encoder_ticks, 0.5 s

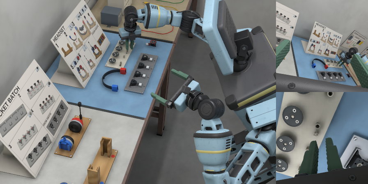R joints 117 65 -74 68 -99 96 76, 562 -571 55, 2 -5 -100, -96 -27 0, 15. L joints 98 48 -17 135 -107 63 49, 479 149 393, 67 -74 -7, -67 -64 36, 110. Torso joints 264. Base. Camera 684 1286 1350, -7 -75 -66, -100 7 3
3382,2791,1209,2824,918,3137,2911,15,3166,2593,1859,3581,826,2764,2610,110,264,0,0,2048

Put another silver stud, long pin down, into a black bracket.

3387,2746,1218,2714,931,3143,2927,15,3165,2593,1860,3580,827,2763,2609,110,264,0,0,2048
